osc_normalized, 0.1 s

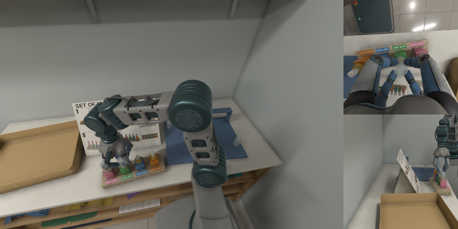R 355 313 146, -1 0 -100, 75 66 -1, 29, tips 0 -23 157, 24 0 157, 0 25 157, -24 0 157. Base. Camera 21 149 716, 71 -13 -70, -18 -98 0

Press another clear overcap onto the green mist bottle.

[0.000, 0.000, 0.000, 0.000, 0.000, 0.000, 0.57, 0.000, -0.018, 0.004, 0.021, 0.000, 0.004, 0.000, 0.021, 0.004, -0.021, 0.000, 0.004, 0.000, 0.000, 0.000]
